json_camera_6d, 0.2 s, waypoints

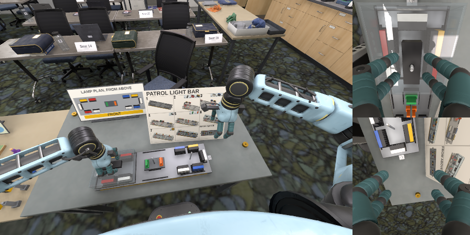R 175 36 531, 0 61 79, 2 -79 61, 70, tips 19 -43 131, 19 43 131, -19 43 131, -19 -43 131. L -283 206 571, -1 61 79, -14 -79 60, 39, tips 19 27 131, 19 -27 131, -19 -27 131, -19 27 130. Base. Camera 1532, 0 -61 -79
{"right": {"position": [0.175, 0.036, 0.531], "rotation": [-1.000, -0.017, 0.012, 0.021, -0.793, 0.609], "gripper": 0.070, "thumb": [0.019, -0.043, 0.131], "index": [0.019, 0.043, 0.131], "middle": [-0.019, 0.043, 0.131], "ring": [-0.019, -0.043, 0.131]}, "left": {"position": [-0.283, 0.206, 0.571], "rotation": [-0.990, 0.109, -0.090, -0.141, -0.785, 0.603], "gripper": 0.039, "thumb": [0.019, 0.027, 0.131], "index": [0.019, -0.027, 0.131], "middle": [-0.019, -0.027, 0.131], "ring": [-0.019, 0.027, 0.130]}, "base": [0.000, 0.000, 0.000]}

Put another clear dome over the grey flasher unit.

{"right": {"position": [0.177, -0.039, 0.497], "rotation": [-0.989, -0.120, 0.092, 0.151, -0.783, 0.603], "gripper": 0.071, "thumb": [0.019, -0.043, 0.131], "index": [0.019, 0.044, 0.131], "middle": [-0.019, 0.044, 0.131], "ring": [-0.019, -0.044, 0.131]}, "left": {"position": [-0.268, 0.190, 0.543], "rotation": [-0.990, 0.112, -0.085, -0.140, -0.784, 0.605], "gripper": 0.043, "thumb": [0.019, 0.029, 0.130], "index": [0.019, -0.029, 0.131], "middle": [-0.019, -0.029, 0.131], "ring": [-0.019, 0.029, 0.130]}, "base": [0.000, 0.000, 0.000]}
